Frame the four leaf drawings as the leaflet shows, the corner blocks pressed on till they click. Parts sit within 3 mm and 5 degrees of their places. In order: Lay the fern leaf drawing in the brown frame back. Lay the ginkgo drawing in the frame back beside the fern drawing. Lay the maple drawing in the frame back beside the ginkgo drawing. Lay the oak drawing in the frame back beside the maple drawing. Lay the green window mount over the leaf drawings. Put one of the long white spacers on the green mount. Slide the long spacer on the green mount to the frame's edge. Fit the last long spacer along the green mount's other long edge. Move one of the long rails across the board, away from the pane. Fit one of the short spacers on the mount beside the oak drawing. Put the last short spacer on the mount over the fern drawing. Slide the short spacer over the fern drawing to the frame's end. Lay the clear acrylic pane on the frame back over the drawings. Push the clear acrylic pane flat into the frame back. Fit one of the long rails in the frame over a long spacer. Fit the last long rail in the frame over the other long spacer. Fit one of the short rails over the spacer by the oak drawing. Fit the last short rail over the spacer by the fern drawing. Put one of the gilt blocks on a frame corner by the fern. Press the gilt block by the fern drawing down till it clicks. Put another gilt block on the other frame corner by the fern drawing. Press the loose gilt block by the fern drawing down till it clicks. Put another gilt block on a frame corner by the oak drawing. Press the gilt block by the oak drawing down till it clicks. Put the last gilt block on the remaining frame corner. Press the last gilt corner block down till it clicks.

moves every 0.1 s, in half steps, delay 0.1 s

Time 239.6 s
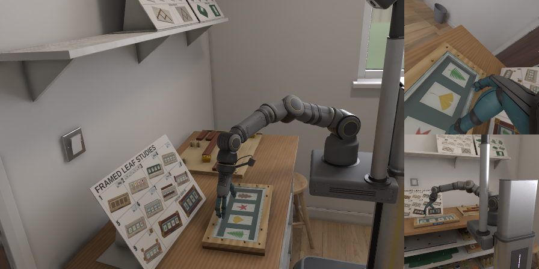C521 R507654487513597522451526417081t514491604i517590604m504590605e573593548

R491482579498518504500t500516501i500486501m500489500
R486476610495526504500t500513500i500488500m500489500
R486472628495530504500t500509500i500495500m500488500
R485472639495532504500t500503500i500496500m500489500
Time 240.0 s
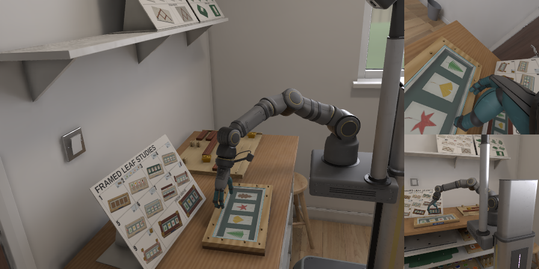C521 R506652497513597520444524421056t513506604i517573606m504578605e574586556

R484470640495532504500t500503500i500496500m500495500
R483472642495534504500t500501500i500498500m499500500
R483472642495534504500t500507500i500495500m500499500
R485474643496534503500t500501500i500499500
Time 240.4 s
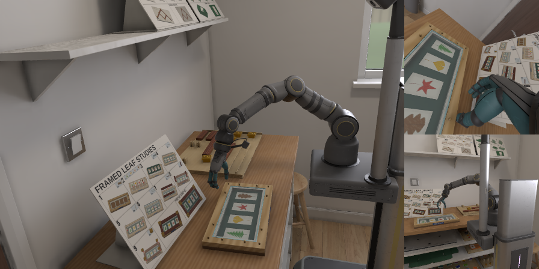C521 R503647520514598515429520432045t513511604i517568605m504569606e580577569

R487474644498532504500t500507499i500495499m500496499
R488478642497532505500t500498500i501500500m500499500
R490482643497532505500i500501500
R491486644497534505500
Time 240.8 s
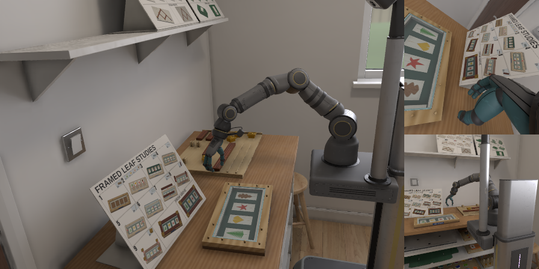C521 R500643543514599510417517447037t513516604i518565605m504566605e586572578

R491490644497534505500i500501500
R493492645497532505500
R494496643497532505500e522506545
R496500644499532506500
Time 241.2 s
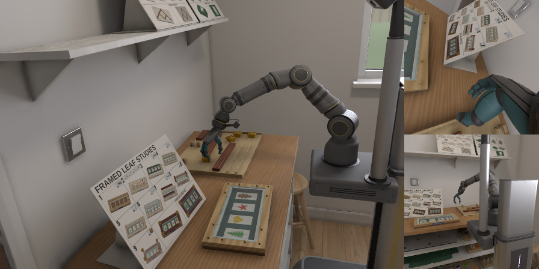C521 R499641567512599506408513463042t513512604i518566605m504567605e591570585

R498504645499532506500
R500506644499530506500
R501510642499530506500
R503514643500530504500
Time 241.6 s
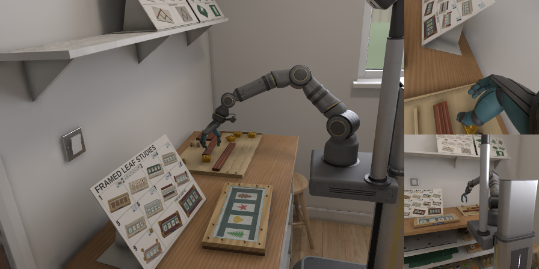C521 R498642591509600503402510481042t513512604i518566605m504567605e594572592

R503516643502530505500
R503518643502530505500
R503518643501530507500
R504520641501530507500
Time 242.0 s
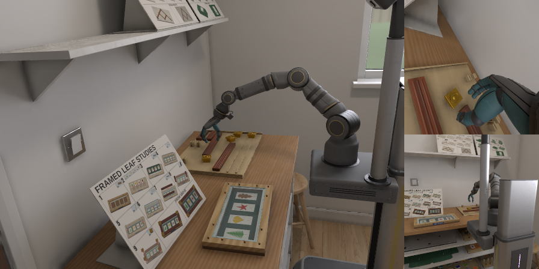C521 R498644614507600501400507498042t513512604i518566605m504567606e595577598

R504520641501532507500
R504520641501530507500
R504522637501530507500
R505528631499528506500
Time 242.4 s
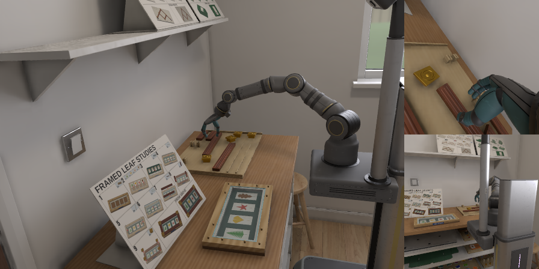C521 R498648638503600500401503516042t513512604i518566605m504567606e593585604

R505538604500522504500
R503548564501514503500
R500544527
R499528506
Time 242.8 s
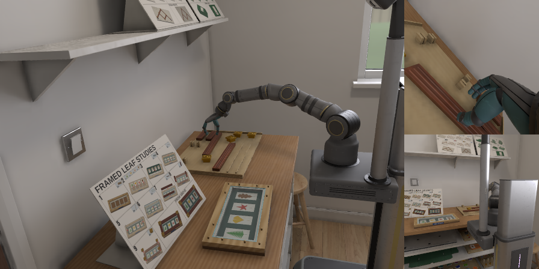C521 R499654656500600499404501529042t513512604i518566605m504567606e589597609

hold
R500502500
hold
hold
hold
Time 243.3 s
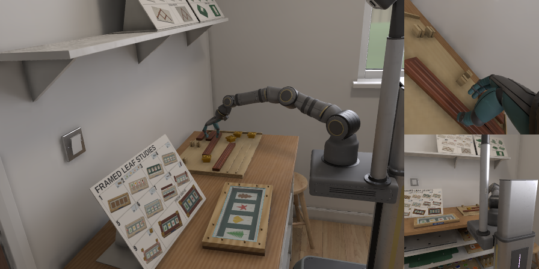C521 R499657657500600500404500530042t513512604i518566605m504567606e589599609

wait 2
R501516498500498500500
R504532497
R504544497
R503544499500498500500
R500538500
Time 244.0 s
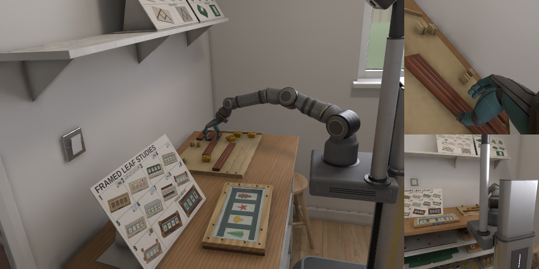C521 R499661657500600500404500529042t513512604i518566605m504567605e589600609

R500528500
R500518500
hold
hold
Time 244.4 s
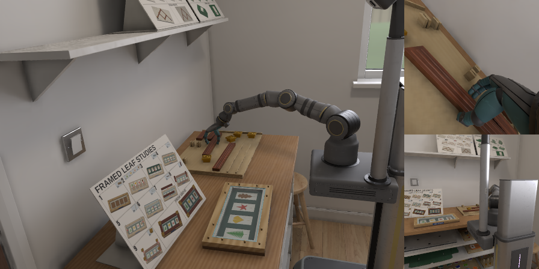C521 R499667657500600500404500528042t513512604i518566605m504567606e589603610

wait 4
Rt500505500i500495500m500495500
hold
Rt500505500i500495500m500494500
Rt500504500i500495500m500494500
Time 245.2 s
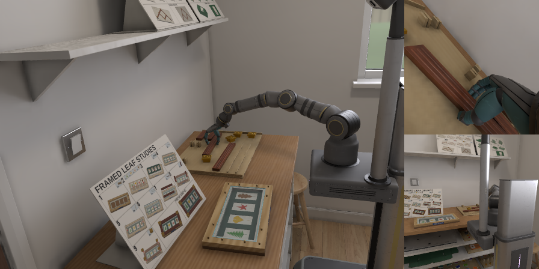C521 R499667657500600500404500528035t513515605i518563605m504563606e589603610

Rt500504500i500495500m500494500
Rt500504499i500497499m500498499
Rt501516496i500492498m500496498
Rt502525492i499486496m500493497
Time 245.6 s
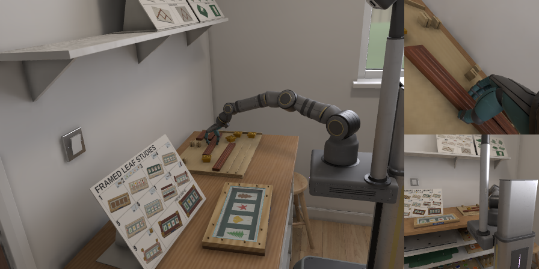C521 R499667657500600500404500528031t513517605i518560605m504560606e589603610

R500490500t502527492i499484496m500491497
R500472500t502527491i499483495m500490496
R500458500
R500456500m500490497
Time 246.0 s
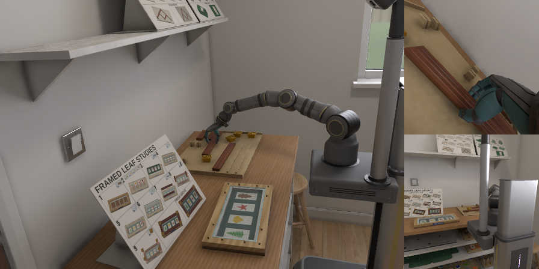C521 R499665657500600500404500528028t513519604i517560605m503560605e589602610

R501466498
R500478500
hold
hold
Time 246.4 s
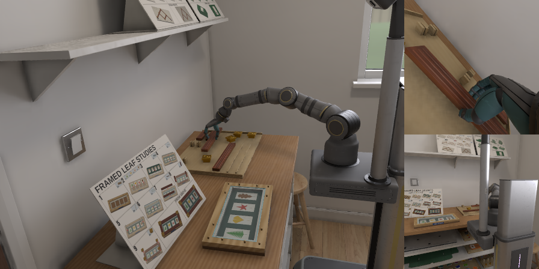C521 R499660657500600500404500528028t513519604i517560605m503560605e589599609

hold
R494478481
R488454462
R481426436
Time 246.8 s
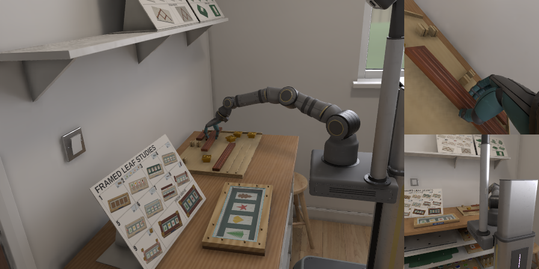C521 R499658656500600500404500528028t513519604i517560605m503560605e589599609

R475408422
R473400412
R472398405e502438456
R476404398
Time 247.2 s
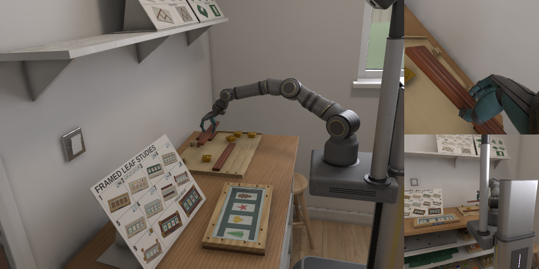C521 R495644643500600500404500528028t513519604i517560605m503560605e590588603

R478412390
R482426381
R486442374498498499500
R491458368
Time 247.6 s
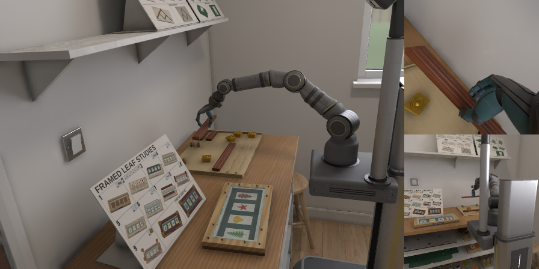C521 R491630624500600500404500528028t513519604i517560605m503560605e591578595

R495472365
R500484360
R502492360
R505498359
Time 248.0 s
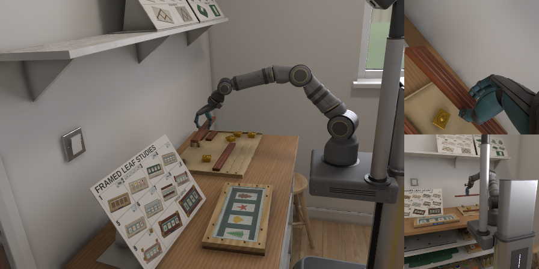C521 R490625601500600500404500527028t513519604i517560605m503560605e593570585

R507498360
R511500360500498500500
R516498360t501526492
R522498361
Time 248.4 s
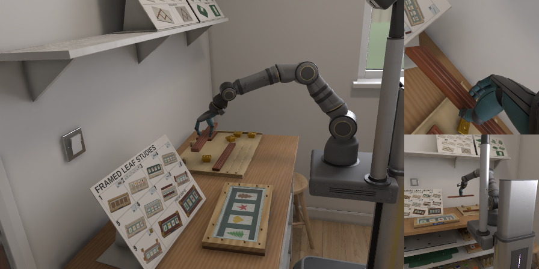C521 R491625578500600500404500527028t513519604i517560605m503560605e594565575

R528498362497498501500
R536498363
R543500367
R549498370
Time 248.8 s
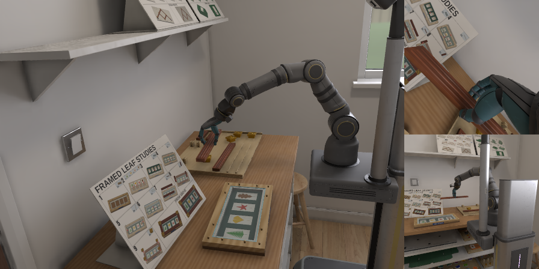C521 R496625554499600499403500526028t512519604i517560605m503560605e597562566

R555498371
R560498374500498500500
R564498375
R567500377
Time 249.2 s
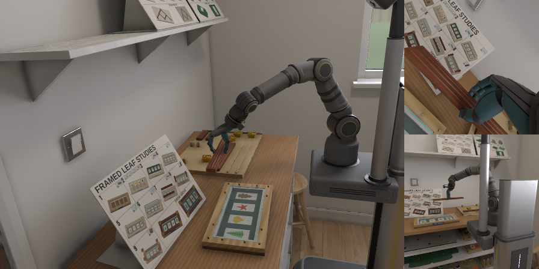C521 R505625532499600499403500526028t512519604i517560605m503560605e602559559

R569506378
R572516382
R575530388e503502472
R576548400498498499500
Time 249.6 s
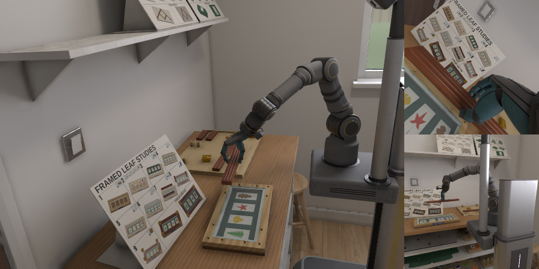C521 R517627512499600499403499525028t512519604i517559605m503560605e605558553

R578566410
R579580419
R577590429
R565600443
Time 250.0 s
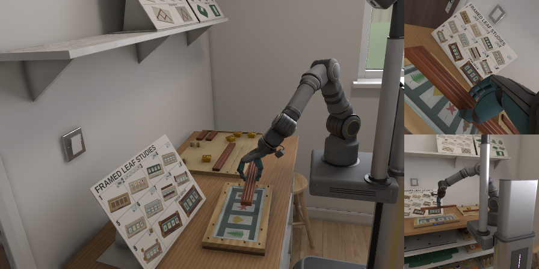C521 R530638496499600499403500525028t512519604i517559605m503560605e604559548

R548604459
R528594476
R514574491
R505544498
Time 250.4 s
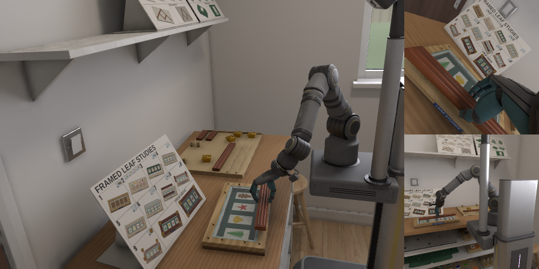C521 R538655489500600499403500524028t512519604i517559605m503560605e601563541

hold
R501506503
hold
hold
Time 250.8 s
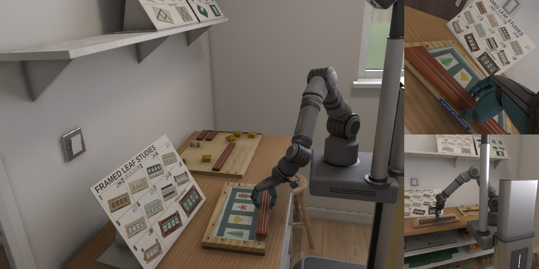C521 R538659489500600499403500524028t512519604i517559605m503560605e599565539

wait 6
R499498502t503526491m501490497
hold
hold
R498498504499502502500
R498498504499504502500
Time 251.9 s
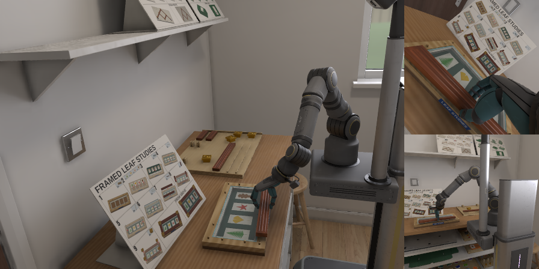C521 R538659489500600498403500524028t512519604i517560605m503560605e599565539

hold
hold
hold
hold
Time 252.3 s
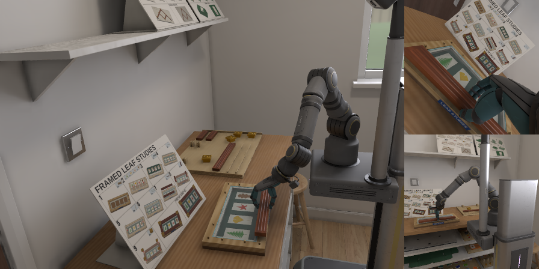C521 R538659489499600498403499526028t512519604i517560605m503560605e599565539

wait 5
R500500500501502498500
R500500500502502496500
hold
hold
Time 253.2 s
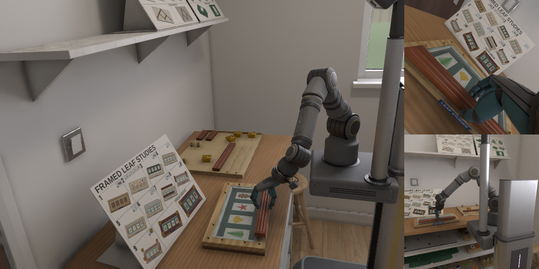C521 R538659489500600499404500527028t512519604i517560605m503560605e599566539

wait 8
R501498503
R501500503t504526491
R501502503
R501506503
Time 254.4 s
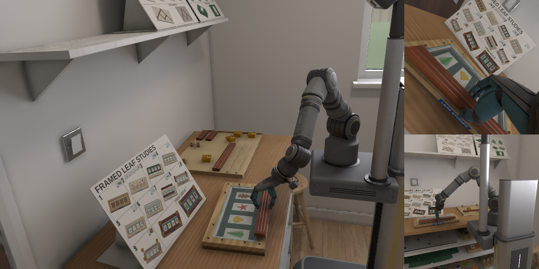C521 R538659489500600499404501527028t512519604i517560605m503560605e599566539

R501510503
R499512502
R499512502
R499512502
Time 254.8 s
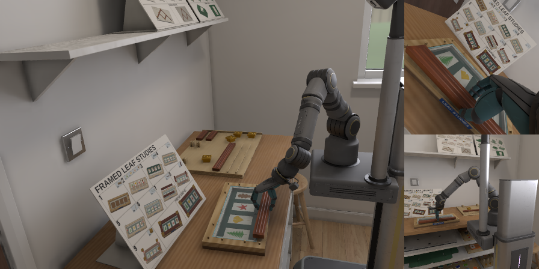C521 R538660489500600499404500527028t514519604i517560605m503560605e598566538

R501512503500500500500
hold
hold
hold
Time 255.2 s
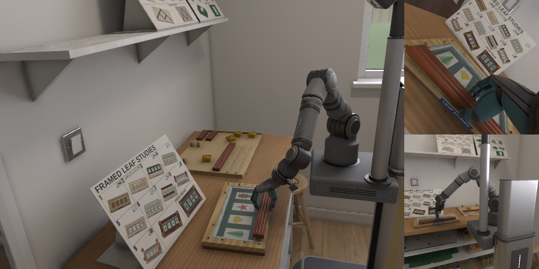C521 R538661489500600499404500527028t514519604i517559605m503560605e598566538

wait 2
R499502502
R501496503
R501496503t501526491
hold
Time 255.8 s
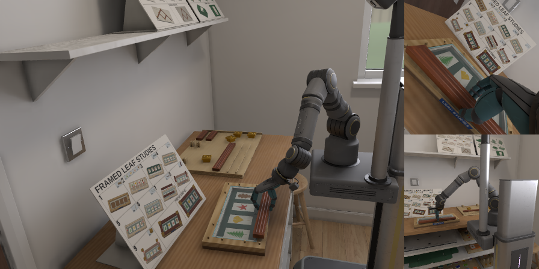C521 R538660489500600499404500527028t514519604i517559605m503560605e598566538

hold
hold
hold
hold
R499498502
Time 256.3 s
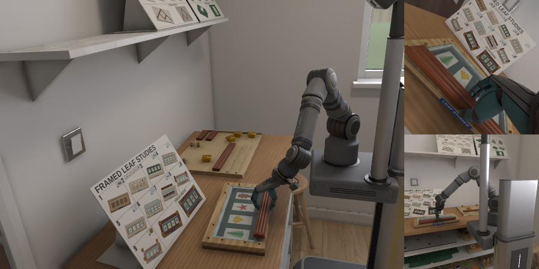C521 R538660489500600499404500527028t513519604i517559605m503560605e599566538

hold
hold
R498496504499498502500
R496494503499494502500
hold
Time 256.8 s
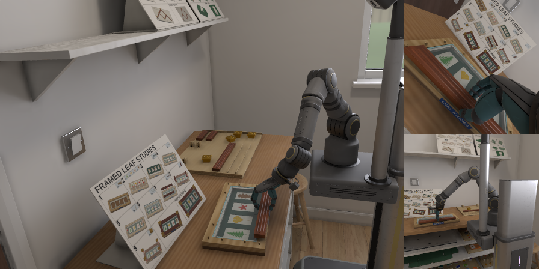C521 R538660489500600499404500526028t513519604i517559605m503560605e599566538

R499498502500496500500
R499502502
R501506503
R501508503501500503500
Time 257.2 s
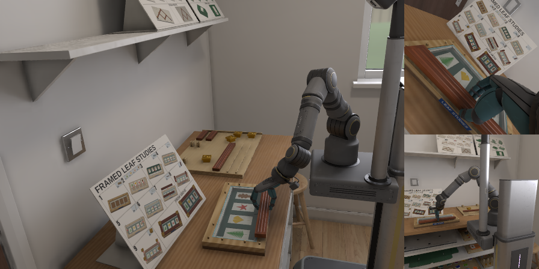C521 R538660489499600499403500524028t513519604i517559605m503560605e599566539

R501510503
R501508503
R499506502499500502500
hold
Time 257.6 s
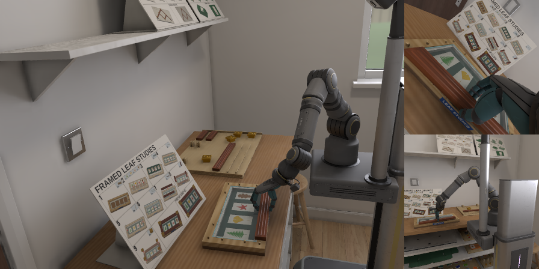C521 R538661489498600499403498524028t513519604i517559605m503560605e599566538

hold
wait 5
R499500502
R499494502
R499494502499500502500
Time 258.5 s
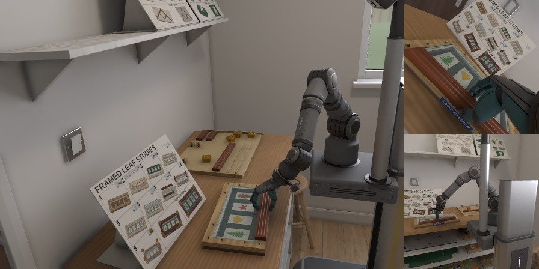C521 R538661489498600499403498524028t513519604i517559605m503560605e599566538

hold
hold
hold
hold
hold
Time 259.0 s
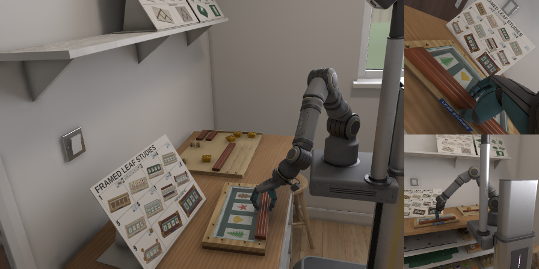C521 R538661489497600499403497524028t513519604i517559605m503560605e599566538

hold
hold
hold
R501498503500502500500
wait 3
R501502503498500499500
hold
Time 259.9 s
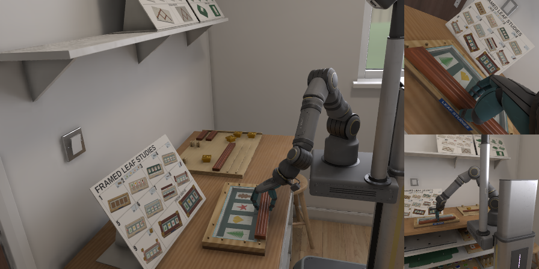C521 R538661489497600499403497525028t513519604i517559605m503560605e599566538

R501504503496500498500
R499504502
R499506502496500498500
hold
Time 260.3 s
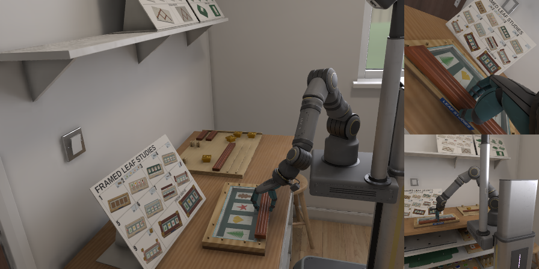C521 R538661489497600497403498525028t513519604i517559605m503560605e599566538

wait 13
R501500503t500520494i500487497m500493498
Rt500507498i500496499m500497499
Rt500499500i500501500m500501500
Rt500499500i500501500m500501500
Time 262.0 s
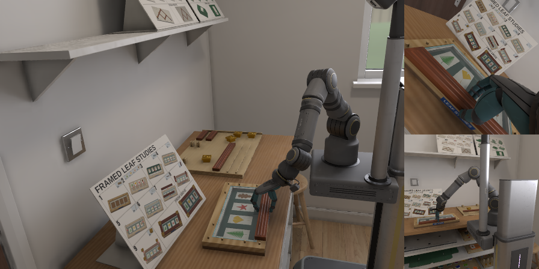C521 R538662489498600497403499525030t512518604i517560605m503560605e599566538

Rt500499500i500502500m500502500
Rt500498500i500502500m500502500
Rt500494500i500506500m500505500
Rm500505500
Rt500497500i500503500
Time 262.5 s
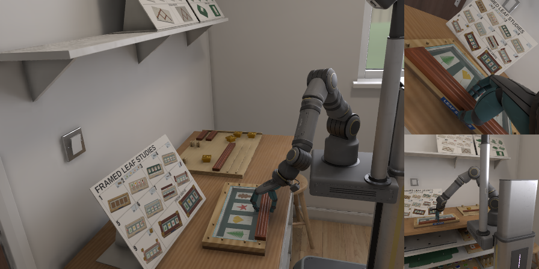C521 R538662489498600497403499525037t512514604i517564605m503564606e599566538

hold
R498494504
R498472508
R495448518
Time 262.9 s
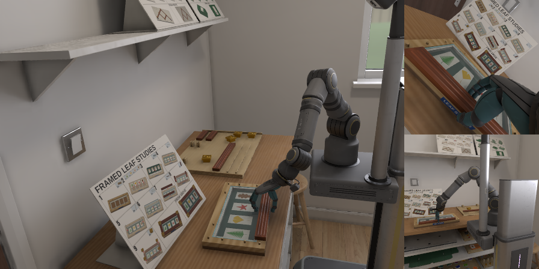C521 R538662489498600497403499525043t512511604i517567605m503567606e599566538

R490446555500502500500
R481460594i501500500
R475478624500504500500
R473486637
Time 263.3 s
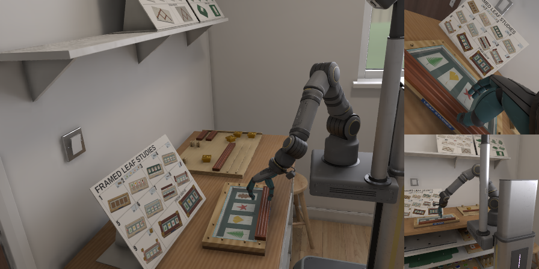C521 R536654499498600497403499526043t512511604i518567605m503567606e603561544

R474490639503504499500
R473490641
R473490641
R473490641501504498500
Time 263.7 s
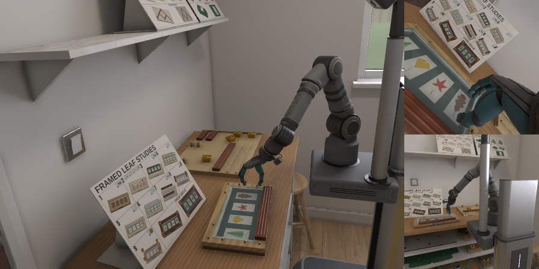C521 R531652522498600497404499527043t512511604i518567605m503567606e608557552

R474490639
R473492641
R474494639503502499500
R473494641503504499500
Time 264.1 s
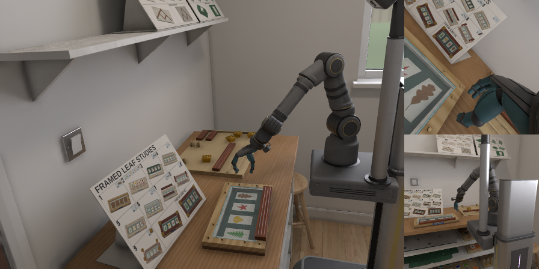C521 R527651545499600498404499529043t512511604i518567605m503567606e612555558

R473494641
R473496641
R473496641502502501500
R473496641502502501500
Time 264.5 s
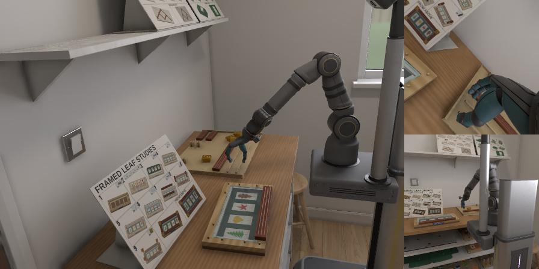C521 R522651568499600499405500530043t512511604i518567605m503567606e611555563

R473498641503504499500
R473498641
R473498641
R474500639500502500500
